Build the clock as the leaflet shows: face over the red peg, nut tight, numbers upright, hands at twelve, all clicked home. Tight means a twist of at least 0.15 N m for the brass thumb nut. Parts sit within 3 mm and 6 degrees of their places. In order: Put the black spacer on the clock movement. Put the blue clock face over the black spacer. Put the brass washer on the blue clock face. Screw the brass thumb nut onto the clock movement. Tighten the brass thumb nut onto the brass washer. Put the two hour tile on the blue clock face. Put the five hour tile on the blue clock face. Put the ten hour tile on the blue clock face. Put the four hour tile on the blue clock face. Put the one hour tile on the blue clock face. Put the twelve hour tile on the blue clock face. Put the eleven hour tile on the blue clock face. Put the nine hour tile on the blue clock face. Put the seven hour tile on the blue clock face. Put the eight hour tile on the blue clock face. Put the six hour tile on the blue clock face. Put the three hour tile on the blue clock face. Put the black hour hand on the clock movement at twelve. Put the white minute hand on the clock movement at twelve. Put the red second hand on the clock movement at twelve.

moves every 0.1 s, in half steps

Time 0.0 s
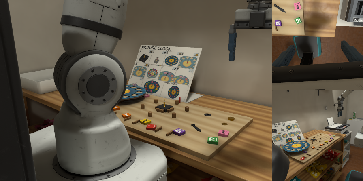C516 R580529409499600499582500443110e505428372

hold
B500500502
B500500507
B500500515
B500500525
R498500501 B500500535
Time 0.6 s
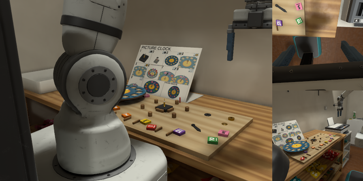C516 R578529411499600500583500444110e504429372

B500501545
B500501554
R500500500 B500501563
B500502571
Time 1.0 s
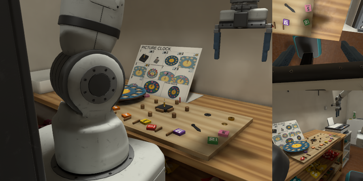C516 R573529419499600499587500451110e502428375

R499500503 B500502581
B500503589
B500504595
B500504602
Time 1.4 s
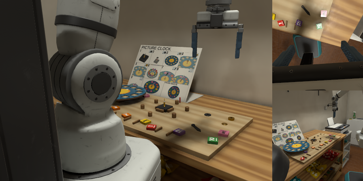C516 R559529436500600499595500468110e498429379

B500506608
R498500501500498500500 B500506614
B500507621
B500508624
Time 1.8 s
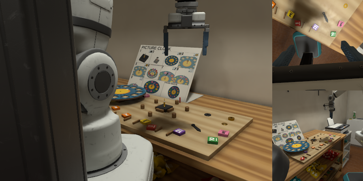C516 R538529452500600499600500491110e491429383

R498500501 B501510625
B502511626
B503512627
B503512624
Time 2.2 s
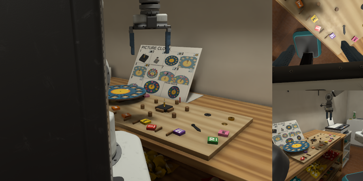C516 R513529464500600499599500513110e481429387

B500510623
B502514618
B507520599
B502513581
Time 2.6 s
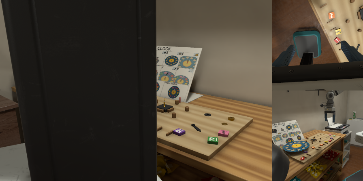C516 R475529471500600499590500543110e469428388

R520498496 B500512582
B499518573
B497517575
B495516581
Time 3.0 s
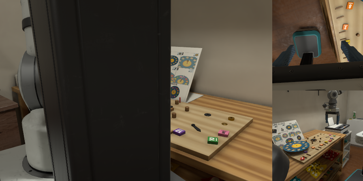C516 R447529470501600499579500562110e463429388

B498520575
B497521564
B495519559
B496521556
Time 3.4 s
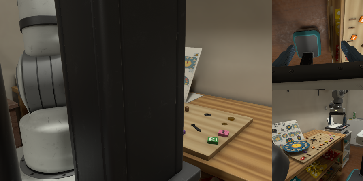C516 R430529465501600499568500574110e457429386

R500500500500502500500 B497523549
B496522541
B497522536
B498524528
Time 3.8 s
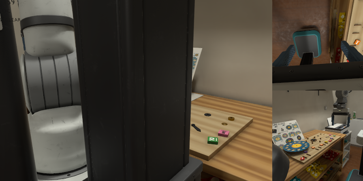C516 R422529461500600499562500579110e454429384

hold
B503524515
B511524511
R496500500 B520524501
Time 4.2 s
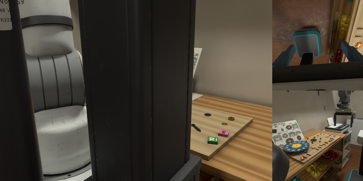C516 R414529458500600499557500582110e451428384

B527522488
B534521483
B540520482
R497500499 B545520482
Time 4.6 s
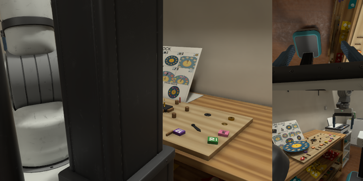C516 R402529465501600499557500582110e440429391

B549519482
B552518482
R500500500 B553518482
B554517481
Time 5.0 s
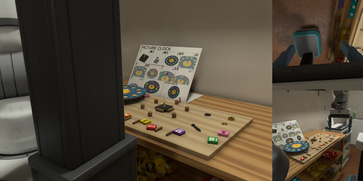C516 R387529475501600499556500583110e423428402

B553516481
B550516481
B546515481
B542514481
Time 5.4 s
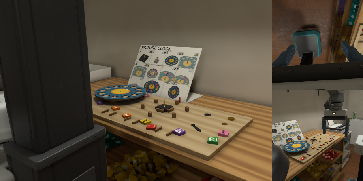C516 R368529488501600499556500583110e406428414

B536514481
B529514481
B521514481
B513514481
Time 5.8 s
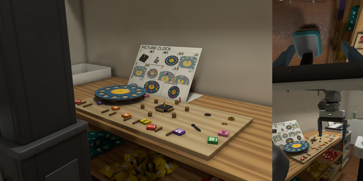C516 R358529495501600499556500583110e396429420

B506513480
B503513477
B503513475
B504512469
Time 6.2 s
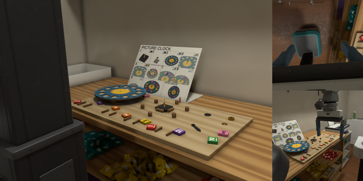C516 R360529497501600499559500581110e396428422

B505512459
R503500501 B506512450
B506512440
B507511428
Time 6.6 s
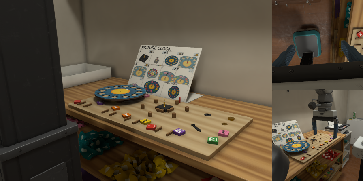C516 R366529502501600499564500577110e397429424

B509510417
R501500502 B510510406
B509510395
B510509388
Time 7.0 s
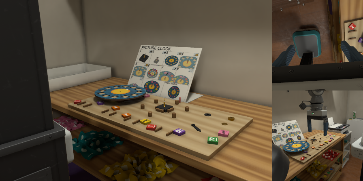C516 R383529511501600499576500565110e400429429

B511506382
R502502504500502500500 B512505375
B510507372
R500496491 B510504372
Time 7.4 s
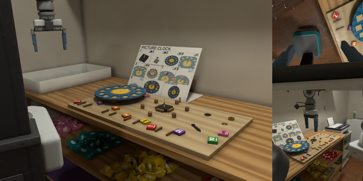C516 R409529517500600499590500544110e406428434

B512499376
B510501374
B510501371
B513494381
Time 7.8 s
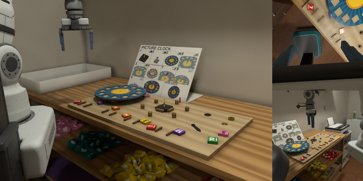C516 R438528516500600500598500519110e414429437

B514493390
B509499398
B510494404
B512488416
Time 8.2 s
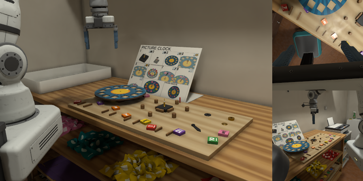C516 R467528509501600500600499492110e423428440

R514510513 B509492421
B508492425
B509487440
R513508507 B507488449
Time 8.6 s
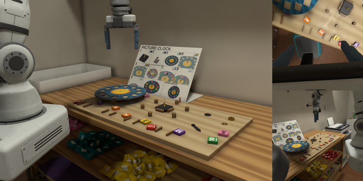C516 R488529501500600499596500473110e430428441

B503489453
R487492493502498499500 B503486463
R504502503 B502484473
B500485477
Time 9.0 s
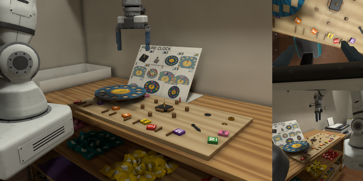C516 R498529495499600500593501463110e433429441

B499485486
R496498500
hold
hold
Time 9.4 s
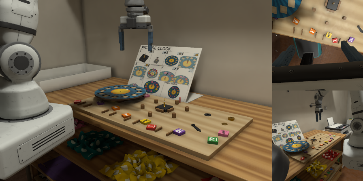C516 R499529494499600500592501461110e434429442

hold
hold
hold
hold
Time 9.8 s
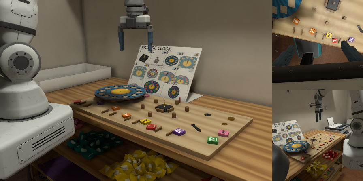C516 R499529494499600500592500461110e434429442

hold
hold
R518514499500502500460 B500500500
R542532498500506500460
R572556499500510500460
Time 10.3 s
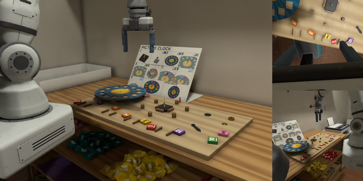C516 R504532495499600500591501460098e438430444

R590568494500512500460
R601576493500512500460
R607582496499512498460
R607582496501514497466
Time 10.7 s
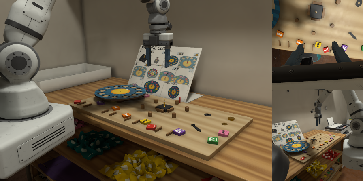C516 R524548493499600499588501452062e457439452

R606580494501514497500
R606580494501514497500
R607582496501514497500
R606580494501514497500
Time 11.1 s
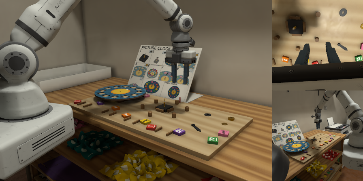C516 R546565491499600500582500443037e477454457

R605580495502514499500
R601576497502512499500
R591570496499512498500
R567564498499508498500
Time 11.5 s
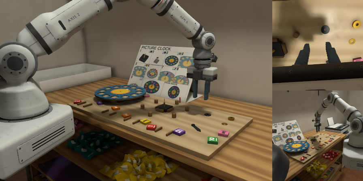C516 R566582490499600500577501436037e493474459

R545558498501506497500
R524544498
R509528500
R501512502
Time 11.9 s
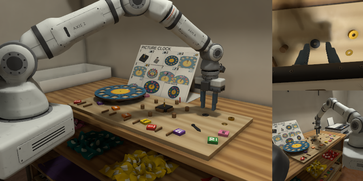C516 R572592490500600500575500434037e498484460

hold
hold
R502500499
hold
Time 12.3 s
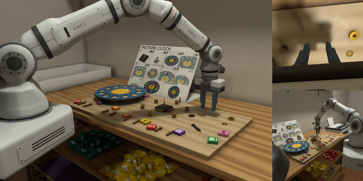C516 R573592490500600500575500434037e498484460

hold
hold
R496480500
R485458501500498500500
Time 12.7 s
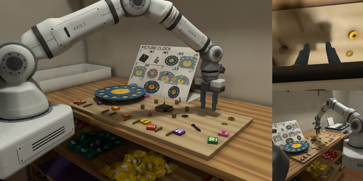C516 R572591490500600500575500434037e498483460

R462434505500492500500
R438422507500486500500
R423414510500482500500
R416412509498480501500
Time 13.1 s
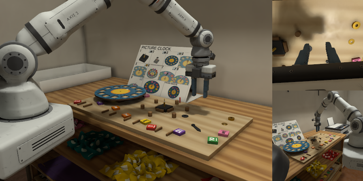C516 R561576492501600501580500441037e488467459

R414412510498480501500
R416414509499480503500
R423422510499482503500
R431432508501484502500
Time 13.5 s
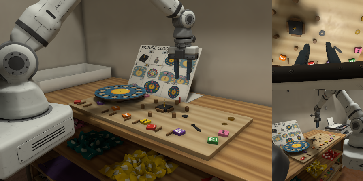C516 R546560493500600500587500451037e473451457

R443444508500488500500
R455454504498490501500
R471468505499492503500
R481482503
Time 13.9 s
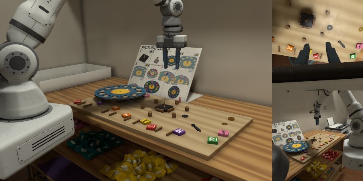C516 R534548495500600500592500460037e463443454

R491492500500498500500
hold
hold
hold
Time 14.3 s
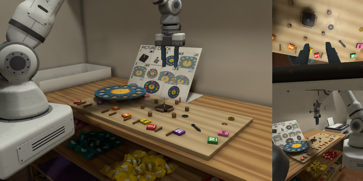C516 R533547495500600500592500461037e462442454

R507518496500502500500
R516540491500504500500
R529572486500508500500
R536594483500510500500
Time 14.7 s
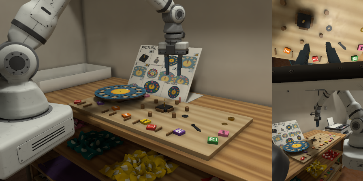C516 R537558493500600500590500457037e467446455

R540606481500512500500
R541608480500512500500
R540600481500510500500
R534590484500508500500
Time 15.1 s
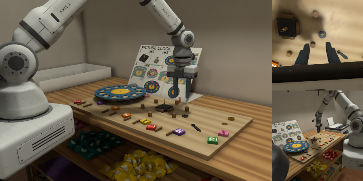C516 R546580489499600500587500450037e480458458

R526574488502506499500
R514560492502504499500
R507540496
R504526498499502498500
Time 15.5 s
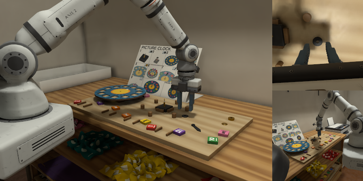C516 R548591488499600500585501448037e487466460

R502512499
hold
R497500499
hold
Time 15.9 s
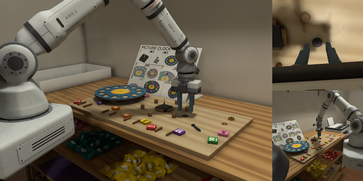C516 R548592487500600500585500447037e488467460

hold
R500504500
R498508501
R498512501
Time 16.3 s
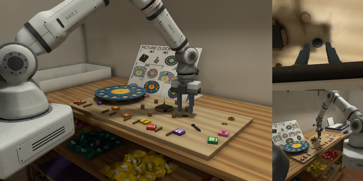C516 R548593488500600500585500447037e488468460

R500512500
R500512500
R500510500
R500510500
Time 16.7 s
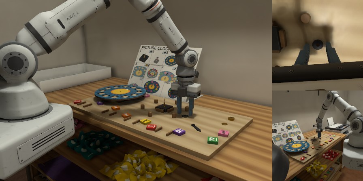C516 R548596488500600500585500447037e489469461

R500510500
R500512500
R500512500
R500512500
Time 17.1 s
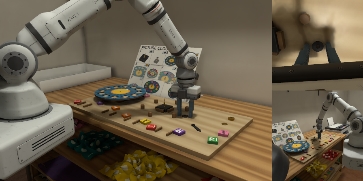C516 R548598488500600500585500447038e490471461

R500500500
hold
hold
hold
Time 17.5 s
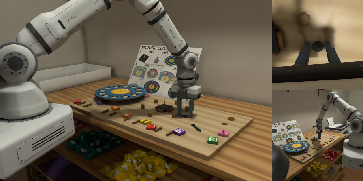C516 R548598488500600500585500447037e490471461

hold
hold
R500500500500500500482
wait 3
R500500500
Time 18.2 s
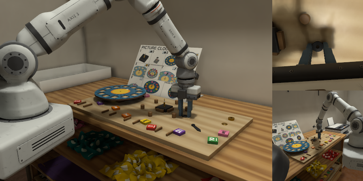C516 R548598488500600500585500447025e490471461

hold
hold
R500500500500500500490
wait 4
R500480500
R498454501
R496420502
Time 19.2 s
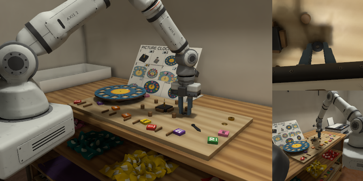C516 R548594488500600500585500447025e488468460

R490404508500502500500
R466424537500508500500
R438458566501516502500
R427484579499518503500
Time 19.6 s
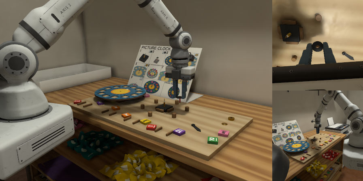C516 R541579495500600500582500442025e479458461

R435496572500516500500
R448512556500514500500
R460520540501510502500
R478524523
